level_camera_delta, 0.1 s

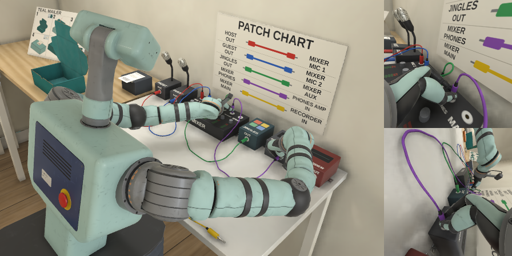R 338 731 995, 38 85 37, -69 0 72, 0, tips 13 30 104, 14 47 106, 5 37 53. L 192 696 1283, 78 53 35, 41 0 -91, 0, tips 13 -29 105, 14 -46 106, 5 -37 53. Base. Camera 1554, 2 53 85, 100 -3 0

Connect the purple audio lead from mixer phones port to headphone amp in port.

R503500503500500500499t503524489i504475488m500500500 L503502498500501500500t505462477i509539473m500500499 B500500500
